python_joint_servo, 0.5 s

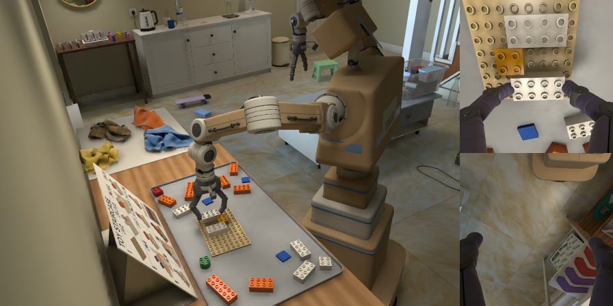R joints 154 22 -115 100 -84 53 69, 349 -213 272, 0 0 -100, 0 100 0, 126, tips 0 -74 146, 0 74 147. L joints -10 115 -9 96 -63 22 -21, 288 590 40, 0 0 -100, 57 82 0, 57, tips 0 39 146, 0 -34 146. Torso joints 354. Base. Camera -360 1306 814, 53 -69 -50, -82 -57 -8
right.servo_j([2.686, 0.384, -2.006, 1.749, -1.460, 0.926, 1.200])
right.gripper.move(0.126)
right.move_thumb(0.000, -0.074, 0.146)
right.move_index(0.000, 0.074, 0.147)
left.servo_j([-0.171, 2.014, -0.154, 1.684, -1.095, 0.381, -0.372])
left.gripper.move(0.057)
left.move_thumb(0.000, 0.039, 0.146)
left.move_index(0.000, -0.034, 0.146)
torso.move(0.354)
base.move(0.000, 0.000, 0.000)

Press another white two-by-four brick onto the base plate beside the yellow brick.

left.servo_j([-0.179, 2.007, -0.154, 1.682, -1.088, 0.373, -0.374])
left.gripper.move(0.042)
left.move_thumb(0.000, 0.008, 0.138)
left.move_index(0.000, 0.009, 0.129)
